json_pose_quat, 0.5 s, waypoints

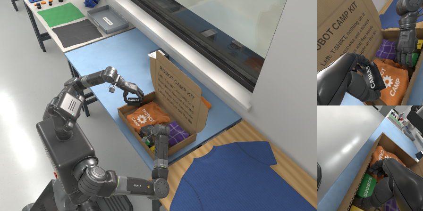R 440 11 43, -5 7 -100, -3 100 7, 74, tips 15 2 124, 21 91 126, 4 91 125, -12 92 122, -28 92 108. L 466 186 211, 4 -8 -100, -82 57 -8, 70, tips 15 -7 125, 21 -91 126, 5 -92 125, -12 -88 122, -27 -89 109. Base. Camera -56 -815 1385, 39 55 -74, 82 -57 1
{"right": {"position": [0.440, 0.011, 0.043], "rotation": [0.024, 0.016, -0.999, -0.035], "gripper": 0.074, "thumb": [0.015, 0.002, 0.124], "index": [0.021, 0.091, 0.126], "middle": [0.004, 0.091, 0.125], "ring": [-0.012, 0.092, 0.122], "little": [-0.028, 0.092, 0.108]}, "left": {"position": [0.466, 0.186, 0.211], "rotation": [0.001, -0.461, 0.886, -0.046], "gripper": 0.070, "thumb": [0.015, -0.007, 0.125], "index": [0.021, -0.091, 0.126], "middle": [0.005, -0.092, 0.125], "ring": [-0.012, -0.088, 0.122], "little": [-0.027, -0.089, 0.109]}, "base": [0.000, 0.000, 0.000]}

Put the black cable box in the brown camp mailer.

{"right": {"position": [0.440, 0.011, 0.072], "gripper": 0.075, "middle": [0.004, 0.092, 0.125], "little": [-0.028, 0.093, 0.109]}, "left": {"position": [0.466, 0.187, 0.211], "gripper": 0.055, "thumb": [0.016, -0.022, 0.124], "index": [0.021, -0.081, 0.126], "middle": [0.005, -0.087, 0.125], "little": [-0.028, -0.090, 0.108]}}
